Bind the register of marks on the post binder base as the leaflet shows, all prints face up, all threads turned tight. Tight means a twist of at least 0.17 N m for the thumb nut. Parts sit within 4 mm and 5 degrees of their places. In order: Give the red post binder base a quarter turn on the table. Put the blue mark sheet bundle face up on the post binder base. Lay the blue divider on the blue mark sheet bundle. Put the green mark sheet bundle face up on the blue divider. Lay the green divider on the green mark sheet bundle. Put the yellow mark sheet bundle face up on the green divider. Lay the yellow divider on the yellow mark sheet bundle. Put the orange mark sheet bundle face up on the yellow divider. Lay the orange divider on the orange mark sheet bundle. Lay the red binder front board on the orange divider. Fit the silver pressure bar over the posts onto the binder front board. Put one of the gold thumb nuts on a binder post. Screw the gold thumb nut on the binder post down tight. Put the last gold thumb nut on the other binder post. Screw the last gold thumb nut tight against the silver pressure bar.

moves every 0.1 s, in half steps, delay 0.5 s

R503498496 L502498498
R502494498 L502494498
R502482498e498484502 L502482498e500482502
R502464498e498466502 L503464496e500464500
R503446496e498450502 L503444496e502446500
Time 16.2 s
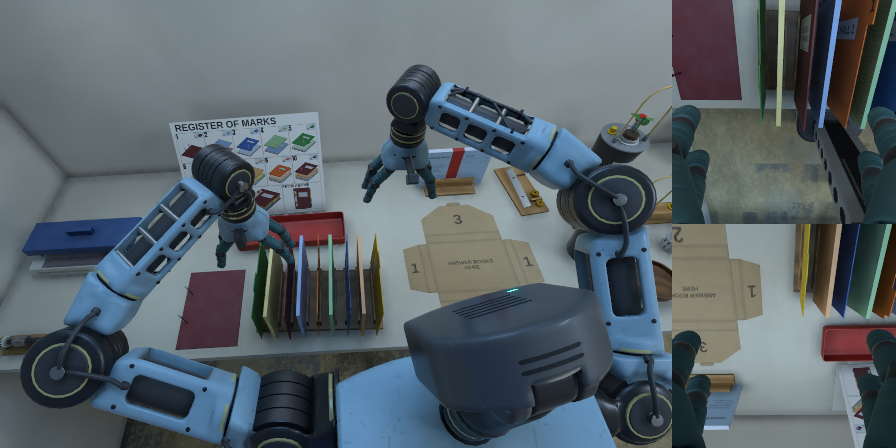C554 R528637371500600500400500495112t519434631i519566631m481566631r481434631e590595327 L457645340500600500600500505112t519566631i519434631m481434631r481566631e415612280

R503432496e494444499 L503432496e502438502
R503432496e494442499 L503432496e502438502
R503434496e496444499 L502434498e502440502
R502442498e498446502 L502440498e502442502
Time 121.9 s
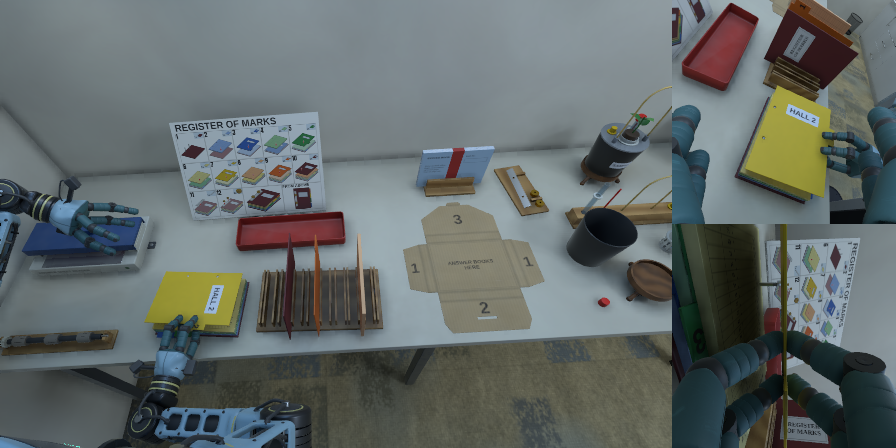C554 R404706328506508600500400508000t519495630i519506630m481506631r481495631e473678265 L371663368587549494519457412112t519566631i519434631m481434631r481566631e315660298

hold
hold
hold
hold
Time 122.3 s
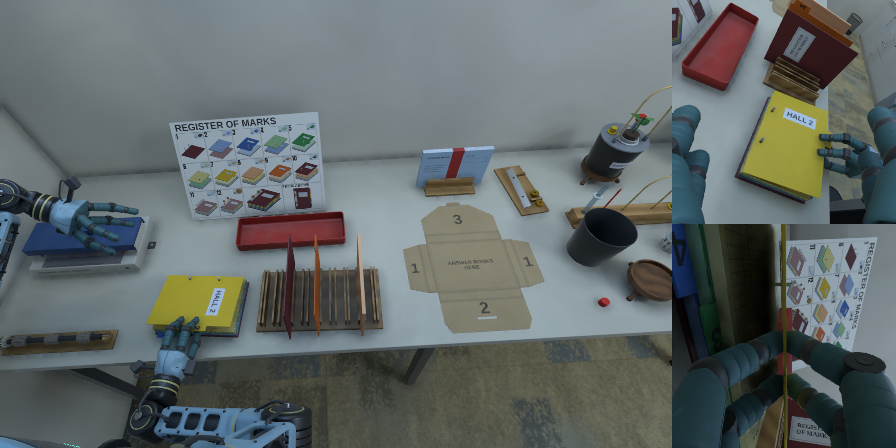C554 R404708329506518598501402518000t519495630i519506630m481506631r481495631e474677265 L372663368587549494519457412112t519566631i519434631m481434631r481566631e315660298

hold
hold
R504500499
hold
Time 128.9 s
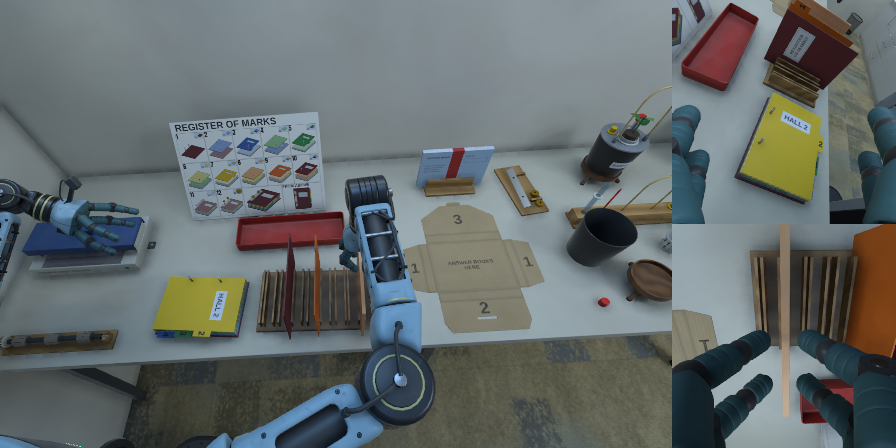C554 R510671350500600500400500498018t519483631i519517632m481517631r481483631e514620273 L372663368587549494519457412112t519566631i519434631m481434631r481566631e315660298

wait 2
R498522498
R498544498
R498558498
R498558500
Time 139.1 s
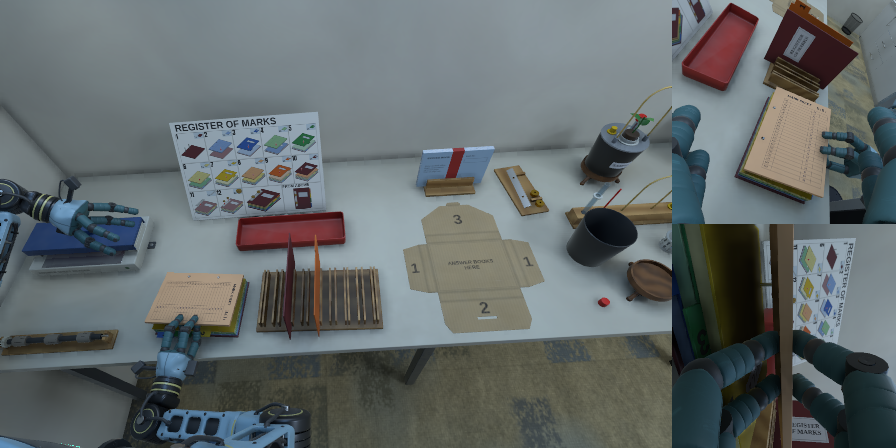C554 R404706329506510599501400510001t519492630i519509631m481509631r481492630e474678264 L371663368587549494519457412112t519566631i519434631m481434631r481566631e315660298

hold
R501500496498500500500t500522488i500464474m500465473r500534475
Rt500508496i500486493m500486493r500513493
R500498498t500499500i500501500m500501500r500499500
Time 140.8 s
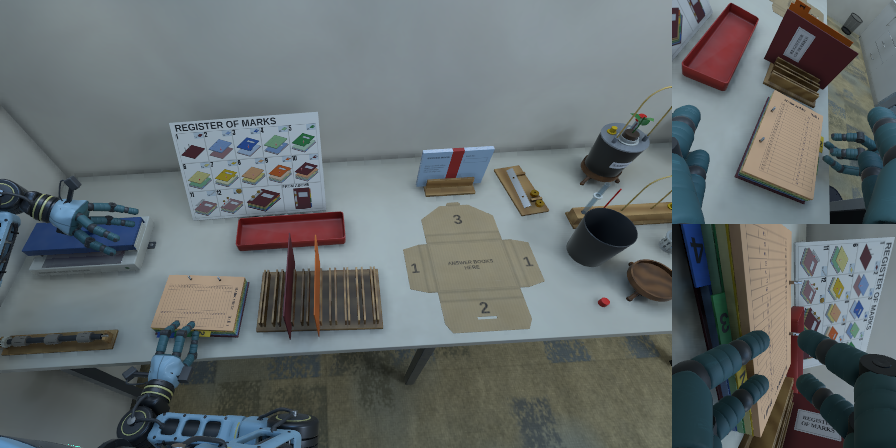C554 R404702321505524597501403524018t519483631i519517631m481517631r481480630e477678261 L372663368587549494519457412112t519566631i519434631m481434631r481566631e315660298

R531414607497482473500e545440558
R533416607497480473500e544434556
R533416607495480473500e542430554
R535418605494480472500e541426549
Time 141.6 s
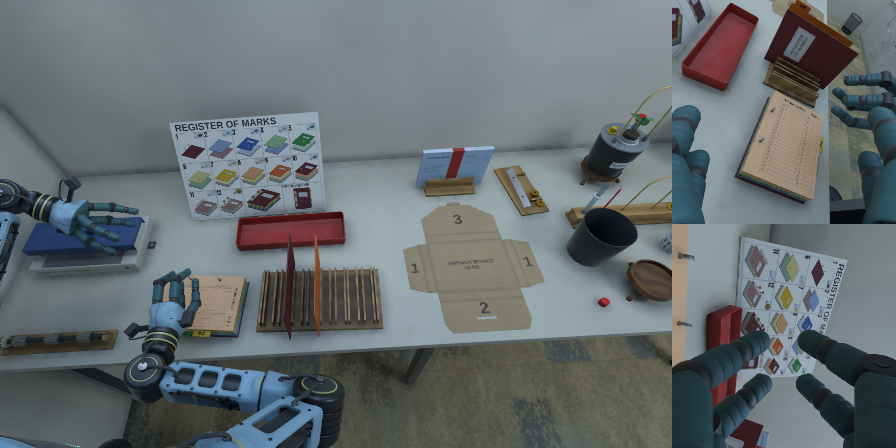C554 R411672346494521598475405519018t519483631i519517631m481517631r481483631e489663277 L372663368587549494519457412112t519566631i519434631m481434631r481566631e315660298

R568470516473472474500
R570484498468472475500
R570492486466474475500
R572498480466474475500
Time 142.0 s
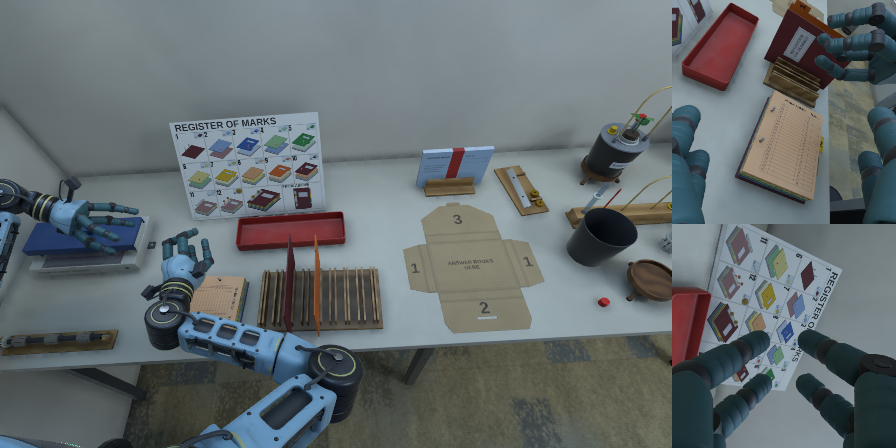C554 R417661362486529595456412520018t519483631i519517631m481517631r481483631e497649283 L372663368587549494519457412112t519566631i519434631m481434631r481566631e315660298

R572500478466474475500
R572502478466474477500
R570500478464474476500
R570500478464474476500
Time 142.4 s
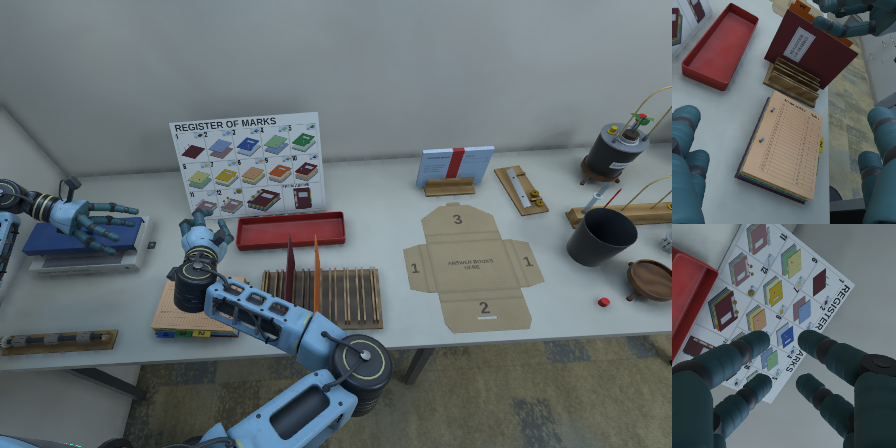C554 R428656366477545586440424524018t519483631i519517631m481517631r481483631e507636279 L372663368587549494519457412112t519566631i519434631m481434631r481566631e315660298

R568500477464474476500
R568502477464474474500
R568504477466474475500
R568504477466472475500
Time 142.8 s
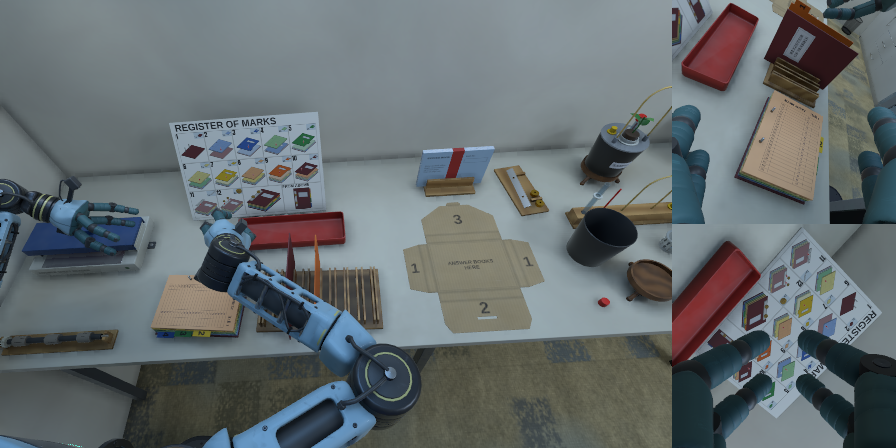C554 R440657363474563573426438527018t519483631i519517631m481517631r481483631e513627273 L372663368587549494519457412112t519566631i519434631m481434631r481566631e315660298

R568504477464474474500
R568504477464474474500
R568502479464474474500
R568504479464474474500
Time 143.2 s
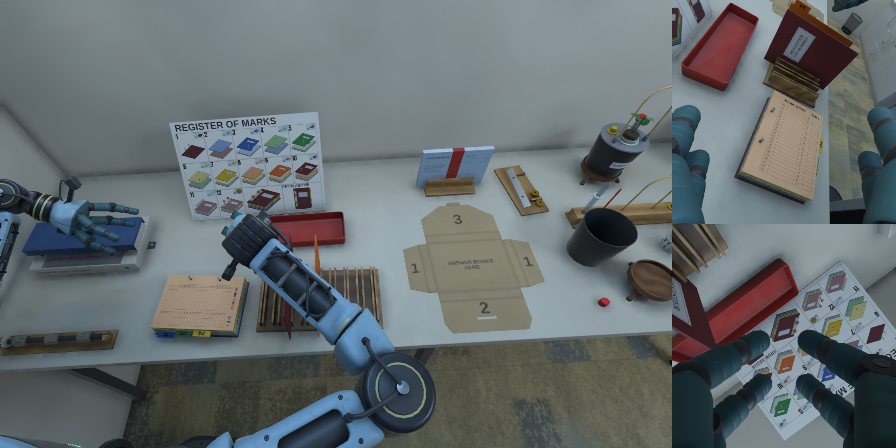C554 R451657359475579555415455526018t519483631i519517631m481517631r481483631e515623271 L372663368587549494519457412112t519566631i519434631m481434631r481566631e315660298

R566504479464474474500
R566506477464474474500e486484530
R566512477467474473500e486488526
R564524479468474475500
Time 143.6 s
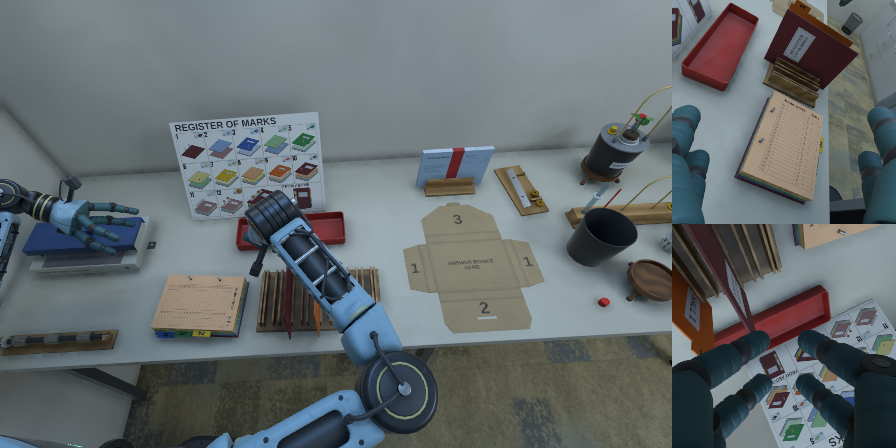C554 R463658356480591536406472519018t519483631i519517631m481517631r481483631e514621272 L372663368587549494519457412112t519566631i519434631m481434631r481566631e315660298

R548552483475480481500
R531576488482488486500
R516566493
hold
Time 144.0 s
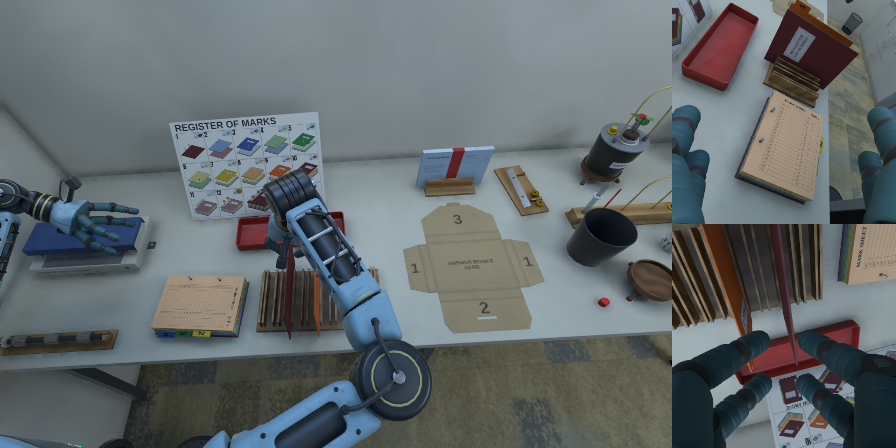C554 R474659352489598515401487508018t519483631i519517631m481517631r481483631e513619276 L372663368587549494519457412112t519566631i519434631m481434631r481566631e315660298

R501514496
hold
hold
hold
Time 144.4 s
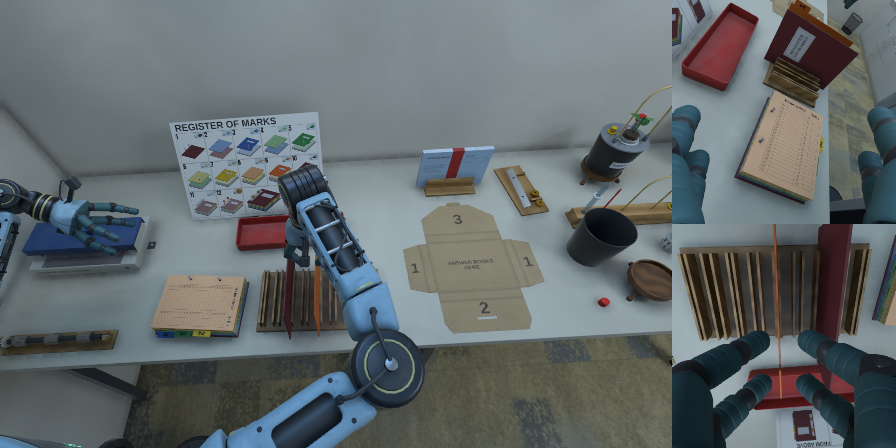C554 R482668350498600501400498499018t519483631i519517631m481517631r481483631e511621278 L372663368587549494519457412112t519566631i519434631m481434631r481566631e315660298

hold
hold
R496498497
hold
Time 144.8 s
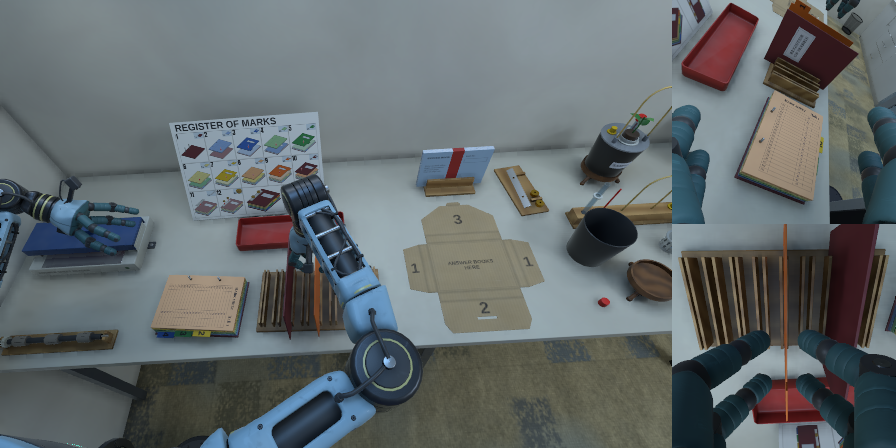C554 R483671349499600500400499498018t519483631i519517631m481517631r481483631e511622278 L372663368587549494519457412112t519566631i519434631m481434631r481566631e315660298

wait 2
R498522500
R498546500
R498560498
R498558498500500498500
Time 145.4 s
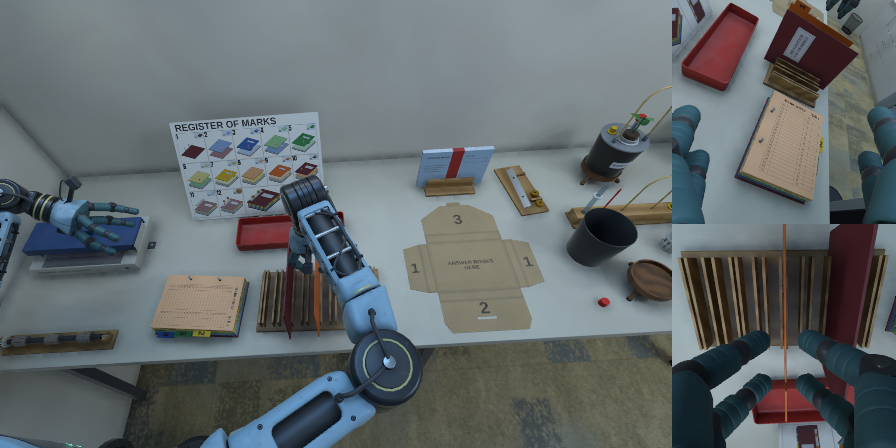C554 R483671349499600500400499498018t519483631i519517631m481517631r481483631e511622278 L372663368587549494519457412112t519566631i519434631m481434631r481566631e315660298

R498550498
R499542496
R498526498
hold
hold
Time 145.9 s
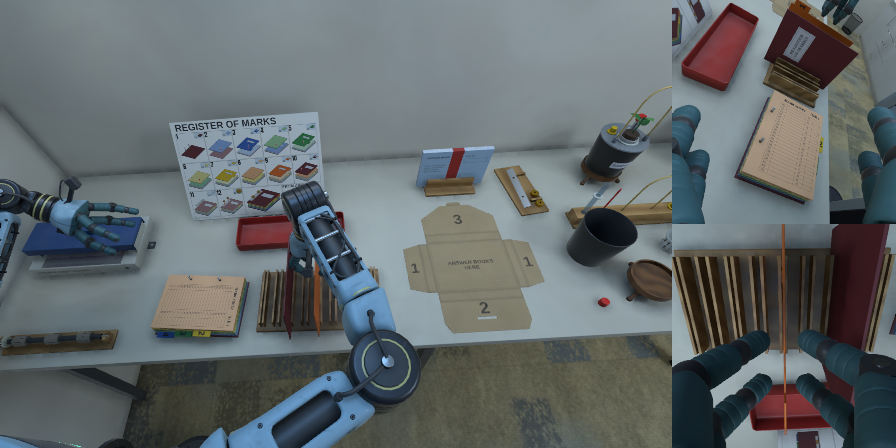C554 R482678350499600500400499498018t519483631i519517631m481517631r481483631e511624278 L372663368587549494519457412112t519566631i519434631m481434631r481566631e315660298

R498500498t500505500i500495500m500495500r500506500
hold
Rt500505500i500495500r500506500
Rt500505500i500495500m500495500r500506500
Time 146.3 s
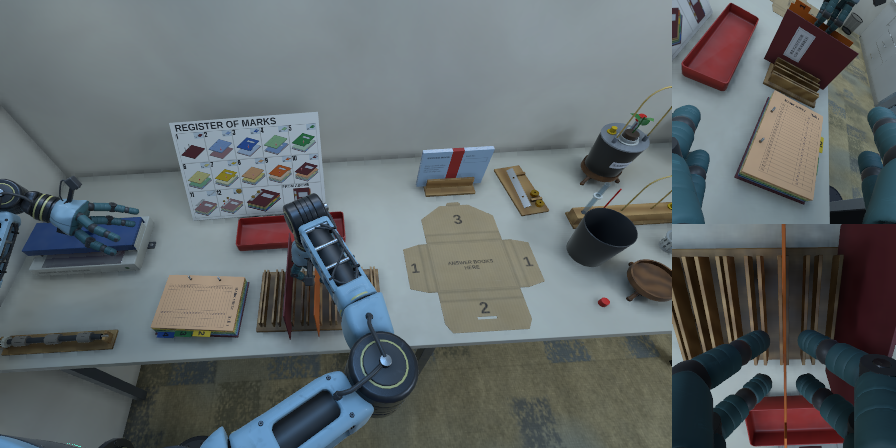C554 R482685350500600500400500498018t519483631i519517631m481517631r481483631e511626278 L372663368587549494519457412112t519566631i519434631m481434631r481566631e315660298

Rt500505500i500495500m500495500r500506500
Rt500505500i500495500m500495500r500506500
Rt500505500i500495500m500495500r500505500
Rt500502500m500499500r500502500
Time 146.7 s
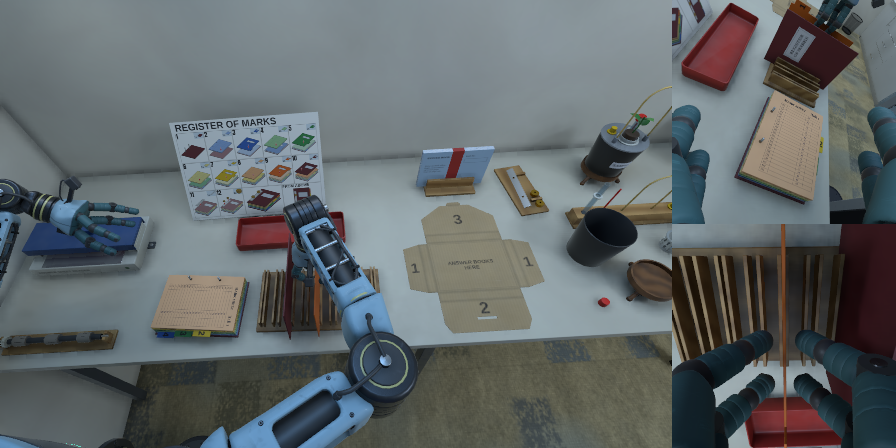C554 R482685350500600500400500498011t519487631i519514631m481513631r481487631e511626278 L372663368587549494519457412112t519566631i519434631m481434631r481566631e315660298

Rt500511494i500481490m500482490r500519489
Rt500522485i500466475m500466475r500535474
Rt500529478i500458461m500458462r500543460
Ri500459462m500459463r500541461
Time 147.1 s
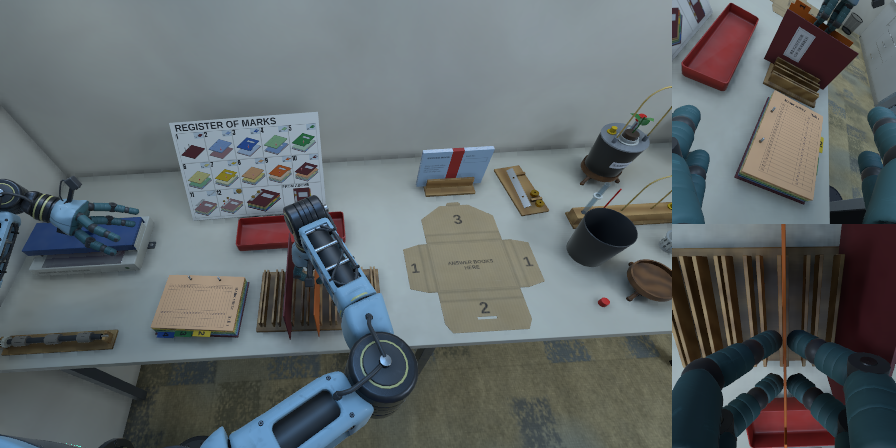C554 R482685350500600500400500498000t519492631i519509631m481509631r481493632e511626278 L372663368587549494519457412112t519566631i519434631m481434631r481566631e315660298

Ri500460463r500541462
Rt500527480
hold
hold
R498464498
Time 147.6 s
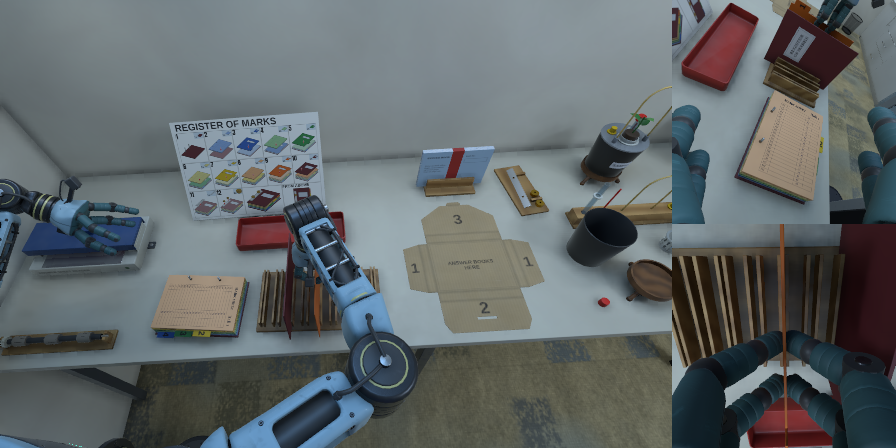C554 R482685350500600500400500499000t519495629i519506630m481506630r481495631e511626278 L372663368587549494519457412112t519566631i519434631m481434631r481566631e315660298

R500430502502500500500
R499400522514500501500e501470506
R499388543527500499500e501468504
R497384563537500499500e498466508
R497382573545500499500
R498384579547500500500
R499384582549500500500
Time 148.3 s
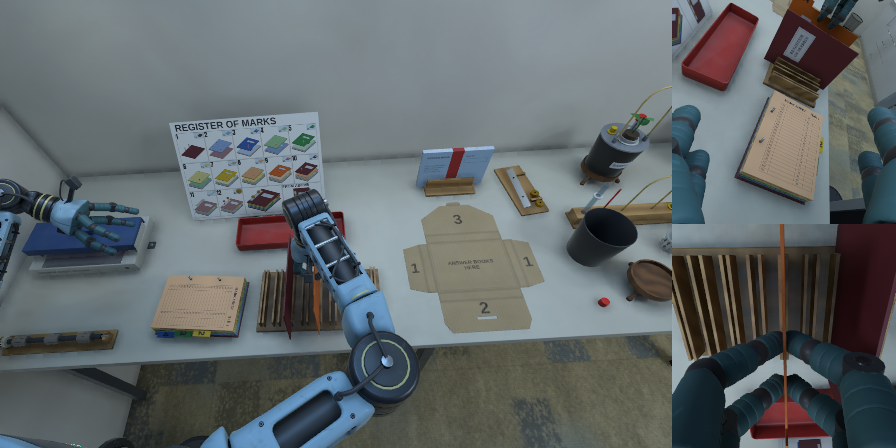C554 R482677351500600502400500499000t519495629i519506630m481507630r481495631e511624278 L372663368587549494519457412112t519566631i519434631m481434631r481566631e315660298

R499384582549500500500
R496386579549500502500
R484400568548504506500
R469422553546508514500
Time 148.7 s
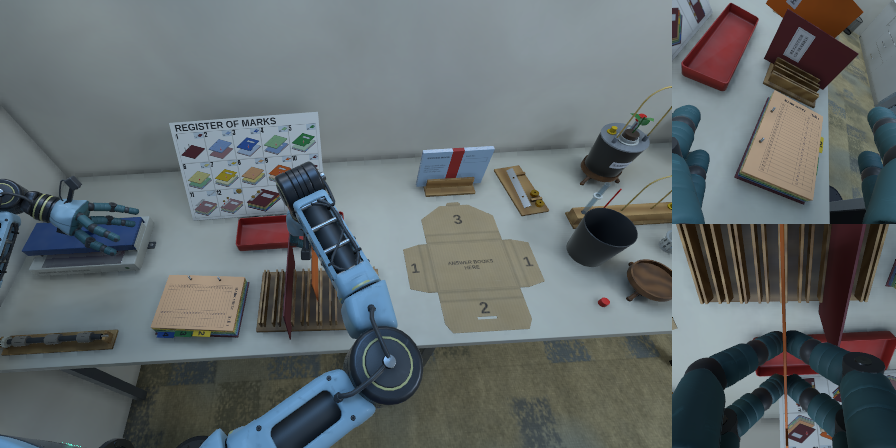C554 R482658362500597525400500499000t519495629i519506630m481507630r481495631e511619279 L372663368587549494519457412112t519566631i519434631m481434631r481566631e315660298

R443456527540514523500
R425486505532518531500
R413510488527522536500
R408518481524522540500e510520484
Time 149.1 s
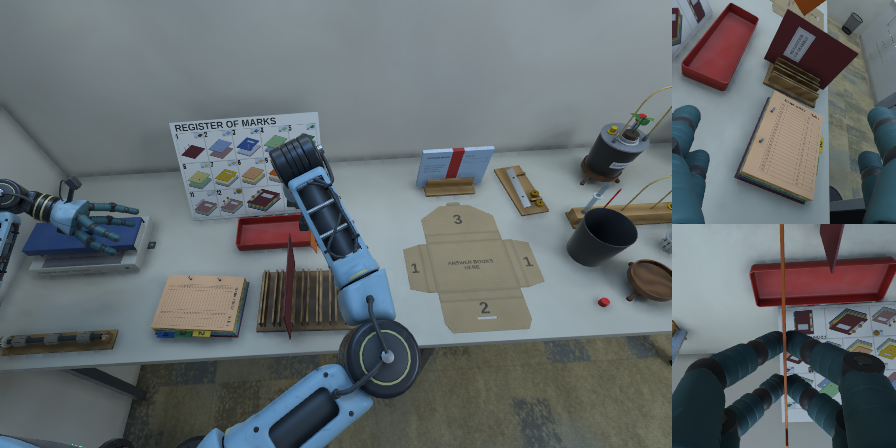C554 R482640376498587549400499499000t519495629i519506630m481507630r481495631e509616281 L372663368587549494519457412112t519566631i519434631m481434631r481566631e315660298

R404522478522520541500e507518487
R404524478522520543500
R404524478522520543500
R404524478522522541500t500527481
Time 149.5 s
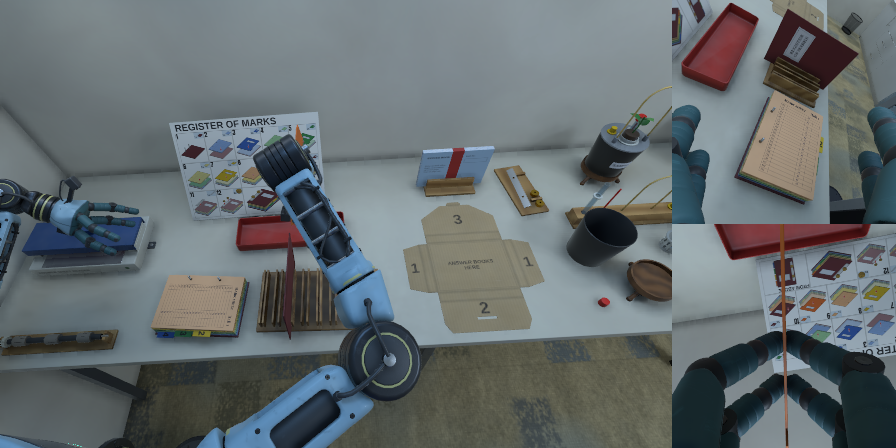C554 R471635380492575566402484507000t519495629i519506630m481507630r481495631e511618280 L372663368587549494519457412112t519566631i519434631m481434631r481566631e315660298

R404524478522520541500
R402524478522520541500
R404522478522520541500
R404522478522522541500
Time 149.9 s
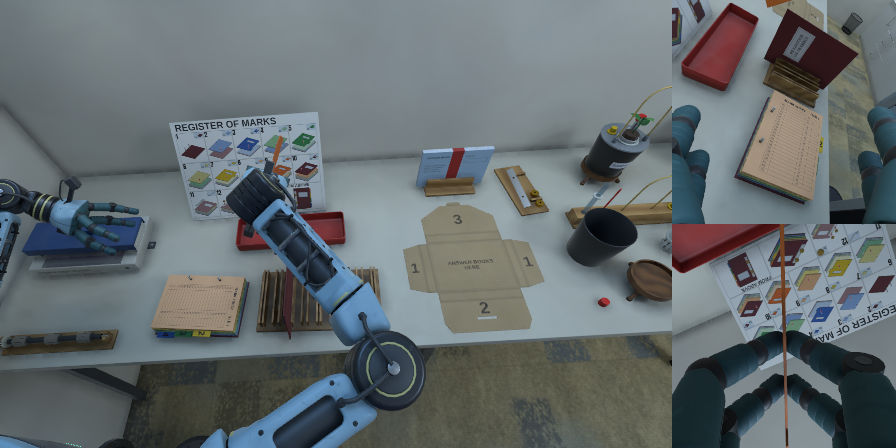C554 R456638377485563576410460515000t519495629i519506630m481507630r481495631e512621278 L372663368587549494519457412112t519566631i519434631m481434631r481566631e315660298

R405524476522522541500
R406528472522522541500
R409538465522522541500
R416550454522522541500e444586515
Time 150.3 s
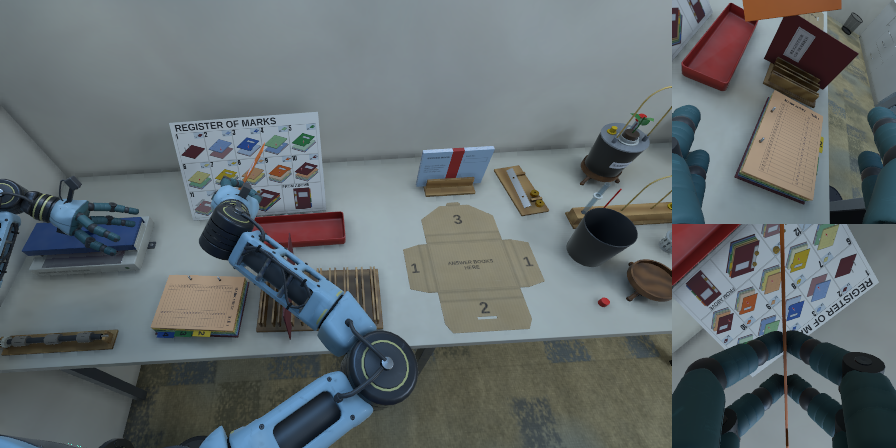C554 R440642374482550585423439519000t519495629i519506630m481507630r481496631e509628280 L372663368587549494519457412112t519566631i519434631m481434631r481566631e315660298

R425568437522522541500e443592498
R436582425521522539500e444596482
R447592413519522537500e450596467
R458598408515520534500e452590455
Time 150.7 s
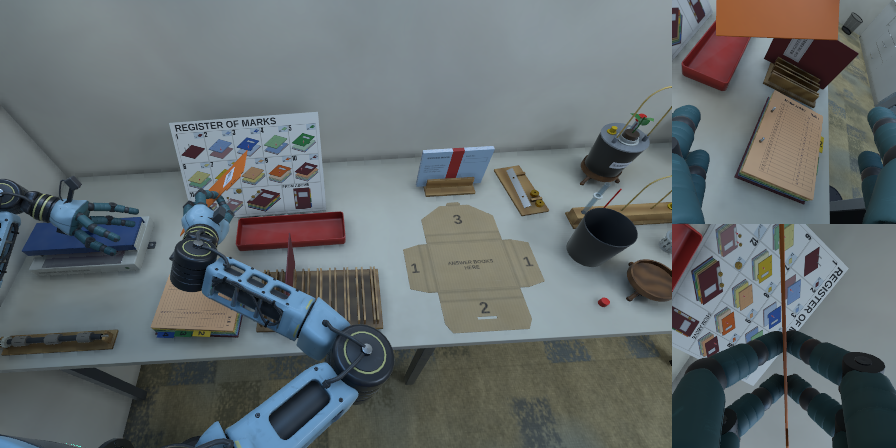C554 R425647370483536592442421520000t519495629i519506630m481507630r481496631e502639285 L372663368587549494519457412112t519566631i519434631m481434631r481566631e315660298

R465602405514520531500e455582450
R467606403514518531500e454576446
R467606403514518530500e450570445
R469606406512518529500e448564444
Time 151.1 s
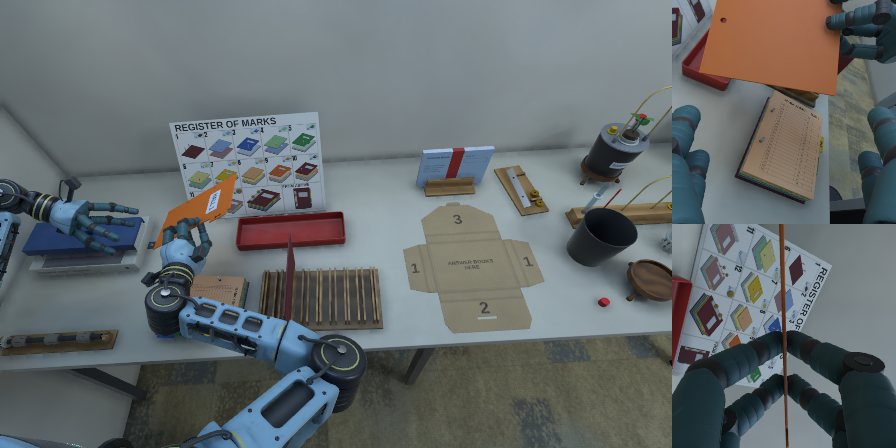C554 R414659359489523597463408517000t519495629i519506630m481507630r481496631e493654283 L372663368587549494519457412112t519566631i519434631m481434631r481566631e315660298

R470604410511518527500t500526482e445556448
R472602417509516524500e445548452
R480598437508512518500e453536462
R488590459506506511500
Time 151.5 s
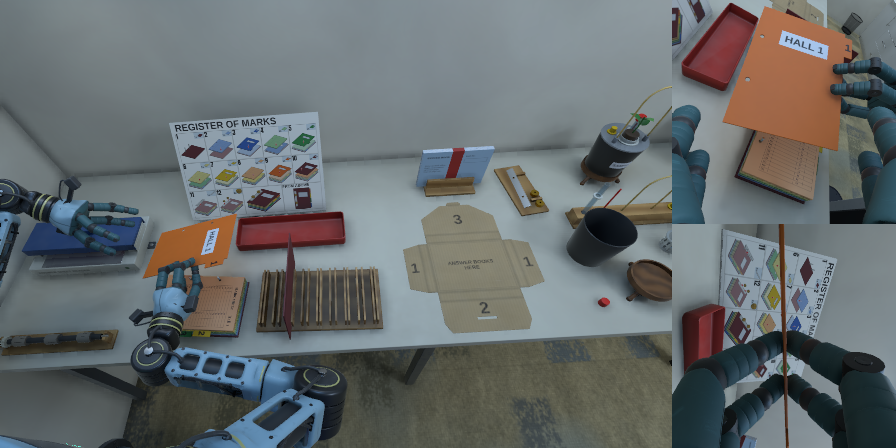C554 R409676344496514599482402513000t519495629i519506630m481507630r481496631e486667274 L372663368587549494519457412112t519566631i519434631m481434631r481566631e315660298

R494564480503502507500
R500534492
hold
hold
